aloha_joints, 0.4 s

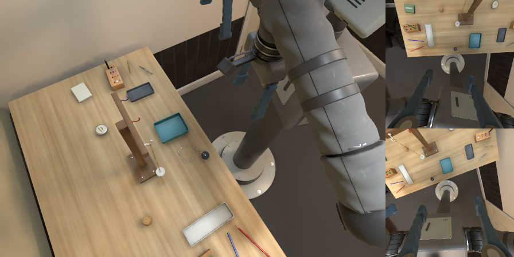R joints 138 29 -83 99 -96 141 -159, 327 -94 593, 0 0 -100, 10 -100 0, 124. L joints 137 39 -83 110 -94 139 -147, 308 147 557, 0 0 -100, 7 -100 0, 89. Camera 529 417 1043, -13 -41 -91, -97 24 3
[2.383, 0.686, -1.440, 1.927, -1.645, 2.427, -2.566, 0.72, 2.416, 0.511, -1.457, 1.725, -1.667, 2.459, -2.778, 1.00]

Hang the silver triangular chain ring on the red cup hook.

[2.115, 0.720, -1.419, 2.183, -1.679, 2.140, -2.442, 0.47, 2.416, 0.511, -1.457, 1.724, -1.667, 2.459, -2.778, 1.00]
